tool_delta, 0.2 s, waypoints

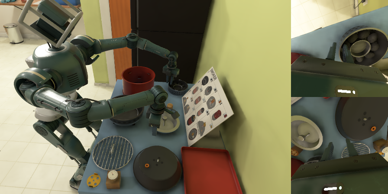R 63 654 574, 0 100 0, -24 0 -97, 40. L 199 760 1138, 0 100 1, 83 1 -56, 22. Base. Camera 803, 2 62 78, 100 -2 0

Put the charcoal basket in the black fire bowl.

L500500500500500500478 B500500500
